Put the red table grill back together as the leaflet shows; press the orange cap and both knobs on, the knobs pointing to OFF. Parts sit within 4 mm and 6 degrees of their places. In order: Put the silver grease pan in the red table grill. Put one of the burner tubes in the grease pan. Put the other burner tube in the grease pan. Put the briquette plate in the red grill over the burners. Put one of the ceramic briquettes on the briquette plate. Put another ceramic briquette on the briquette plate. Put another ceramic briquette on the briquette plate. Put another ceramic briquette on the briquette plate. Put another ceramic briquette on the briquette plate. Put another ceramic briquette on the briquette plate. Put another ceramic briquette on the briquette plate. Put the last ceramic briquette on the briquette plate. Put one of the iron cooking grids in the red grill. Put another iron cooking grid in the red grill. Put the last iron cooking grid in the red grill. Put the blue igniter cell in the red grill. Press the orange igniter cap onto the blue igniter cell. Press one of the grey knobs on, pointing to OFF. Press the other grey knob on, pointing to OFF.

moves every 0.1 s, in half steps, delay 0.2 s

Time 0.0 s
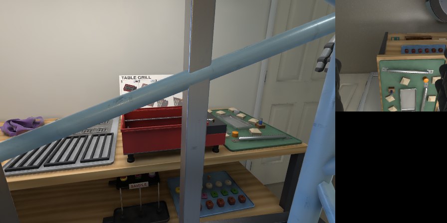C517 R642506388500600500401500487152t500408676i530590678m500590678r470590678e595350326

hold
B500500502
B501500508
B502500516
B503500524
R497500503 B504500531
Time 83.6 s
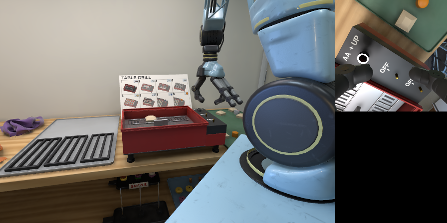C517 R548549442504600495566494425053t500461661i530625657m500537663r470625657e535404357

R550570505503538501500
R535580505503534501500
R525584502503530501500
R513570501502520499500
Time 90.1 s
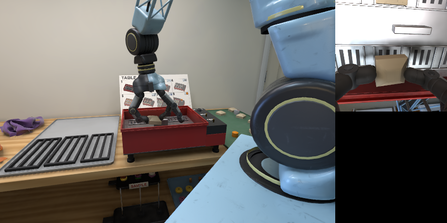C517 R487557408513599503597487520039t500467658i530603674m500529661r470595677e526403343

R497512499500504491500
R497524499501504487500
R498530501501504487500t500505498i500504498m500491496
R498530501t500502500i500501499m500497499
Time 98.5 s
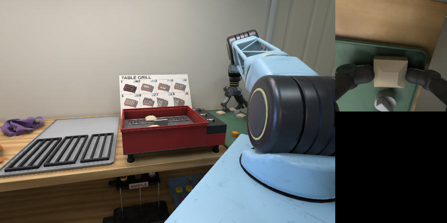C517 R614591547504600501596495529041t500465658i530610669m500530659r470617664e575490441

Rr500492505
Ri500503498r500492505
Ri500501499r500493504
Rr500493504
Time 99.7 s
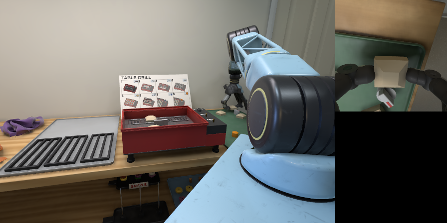C517 R613583546504600501595495531041t500466658i530603673m500530660r470596676e574483439

R446452430501458497500e421390458
R443460424501448497500e438392446
R439468420501442497500e459394439
R437470416501438497500e473398433
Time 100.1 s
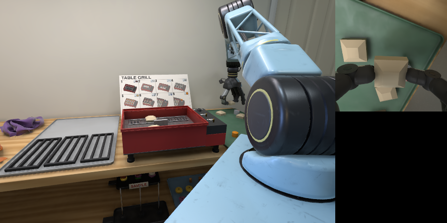C517 R602573532504600504581494558041t500466658i530603673m500530660r470594676e560459429

R432474414501438497500e482404429
R433476411501438497500
R433478411501438497500
R433478411499436498500
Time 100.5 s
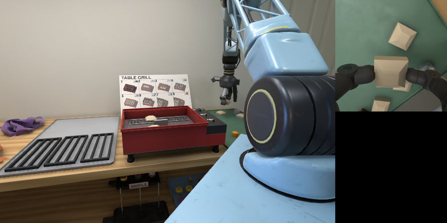C517 R589568514504600509547491588041t500466658i530603673m500530660r470594676e555438414

R430478415500436500500
R431476416500438500500
R430476419500438500500
R425476421501436502500
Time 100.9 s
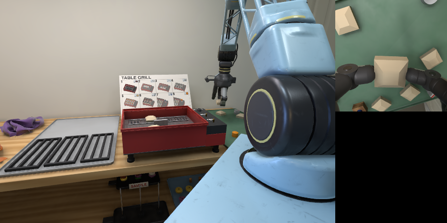C517 R574563496500599511502489599041t500466658i530603673m500530660r470594676e555423398

R424476424501436502500
R423476427501438502500
R419476428501438502500
R418474431502438504500
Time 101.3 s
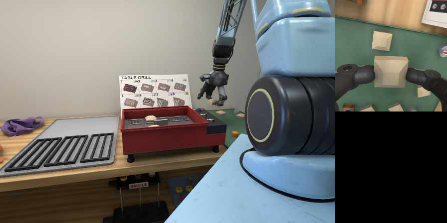C517 R558558479495599512456487589041t500466658i530603673m500530660r470594676e556414383

R418472435502438504500
R415474439499436503500
R412474442499436503500
R408474444500438504500
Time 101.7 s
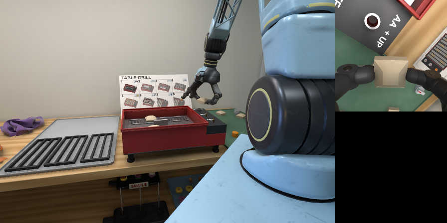C517 R540553465488599510421485559041t500466658i530603673m500530660r470594676e556408371

R406474445500438504500
R405476447498436505500
R405484447497438503500
R405492447497442503500
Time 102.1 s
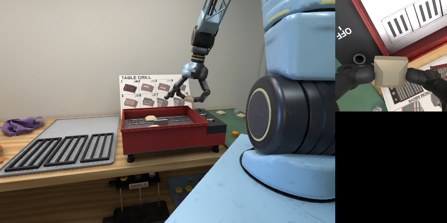C517 R520547452483599503403483517041t500466658i530603673m500530660r470594676e555405364

R412508453500454504500
R426528460500470504500
R449538472499482503500
R472540486
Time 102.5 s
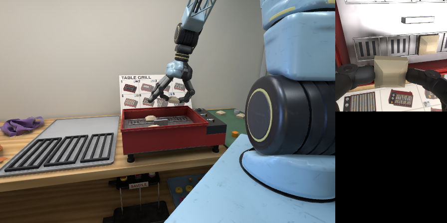C517 R502549442481598497403481483041t500466658i530603673m500530660r470594676e551405364

R489530496498498501500
R497516499
R500506500
hold
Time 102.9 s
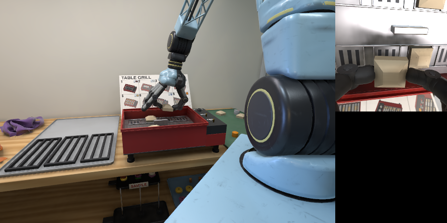C517 R498556440481598495404481480041t500466658i530603673m500530660r470594676e550407369

hold
hold
R499508503498500501500
R497518503
R497530503498500501500
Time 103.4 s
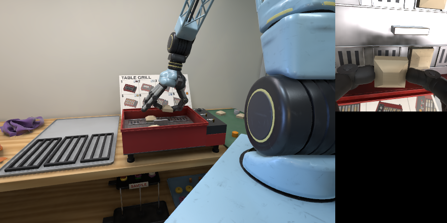C517 R498556440481598495404481480041t500466658i530603673m500530660r470594676e550407370

R500534500t500505498i500504498m500492498
R500530500t500502499i500501499m500497499
R500522500t500499500i500499500m500500499
R500514500i500499501m500500499
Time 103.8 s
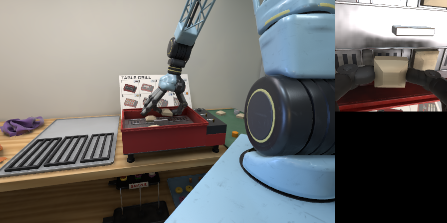C517 R498562440481598494404480480041t500466658i530605673m500530660r470594676e550410376

R500508500t500499500i500496502m500501500
Rt500499500
Rt500498500i500503498m500502500r500504498
Ri500506497
